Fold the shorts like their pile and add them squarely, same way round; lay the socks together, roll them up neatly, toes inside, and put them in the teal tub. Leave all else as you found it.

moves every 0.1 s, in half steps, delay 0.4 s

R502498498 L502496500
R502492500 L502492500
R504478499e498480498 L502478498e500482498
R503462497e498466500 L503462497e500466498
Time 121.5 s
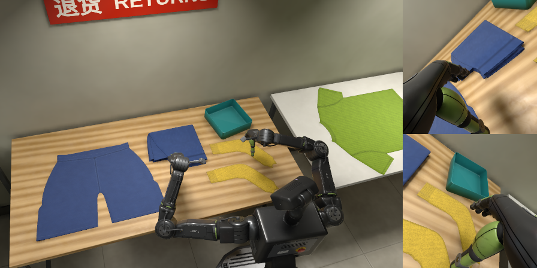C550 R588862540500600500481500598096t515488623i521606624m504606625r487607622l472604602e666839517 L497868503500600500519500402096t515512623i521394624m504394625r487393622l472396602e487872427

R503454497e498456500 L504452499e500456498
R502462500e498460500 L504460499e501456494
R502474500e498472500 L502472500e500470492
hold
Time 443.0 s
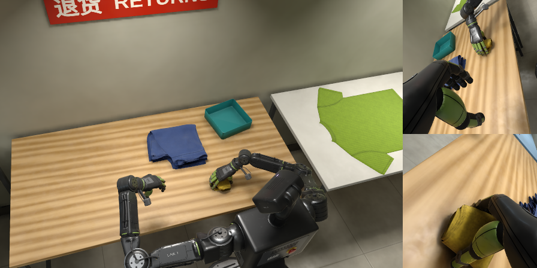C550 R557912510500600501406500467094t515493625i521602626m504603625r487602622l472601604e651866500 L471851455506600506427509432060t515490625i521416625m504416625r487415621l472413610e464825369

Rt500503500m500498500r500498500
R504498499i500498500
hold
Rt500501500i500499500l500499501
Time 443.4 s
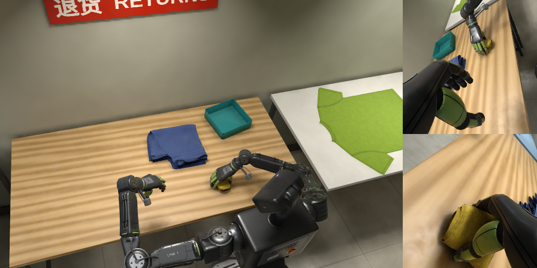C550 R557912510500600501406500467080t515503627i521597627m504600625r487598622l472598605e651866499 L471851455506600506427509432060t515490625i521416625m504416625r487415621l472413610e464825369

R504498501498500502500t500502500i500499500m500499501r500499500
hold
Rm500499500
hold
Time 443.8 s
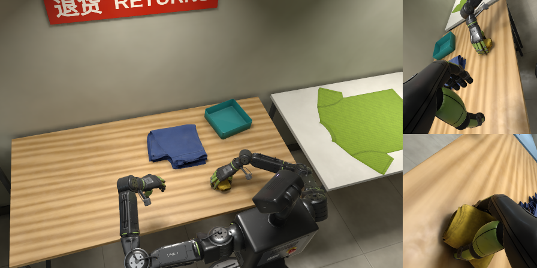C550 R557912510500600501406500467076t516506627i521594627m504599625r488596622l472597606e651866499 L471851455506600506427509432060t515490625i521416625m504416625r487415621l472413610e464825369

R502496500500500502500
R504496499i500499500m500499500r500499500l500499500
R504496499498500502500
R504496499498500502500
R504494499
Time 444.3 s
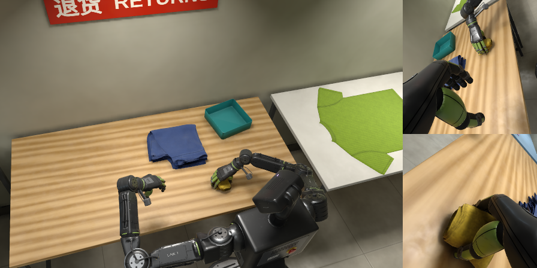C550 R558912510499600500406499467073t516507627i521594627m504598626r488595622l472596606e652866499 L471851455506600506427509432060t515490625i521416625m504416625r487415621l472413610e464825369

R504494499500500502500
R504494499499500504500
R504494499
R502492500
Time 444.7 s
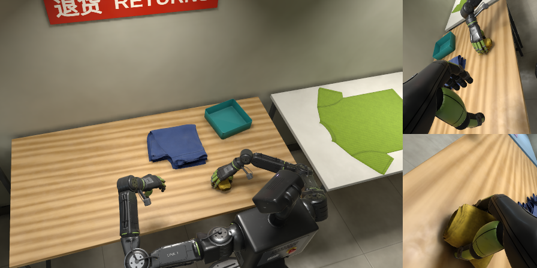C550 R558912510498600499406498467072t516507627i521593627m504597626r488595622l472595606e653866499 L471851455506600506427509432060t515490625i521416625m504416625r487415621l472413610e464825369

R502492500500500502500
R502492500
R504492499498500502500
R502490500
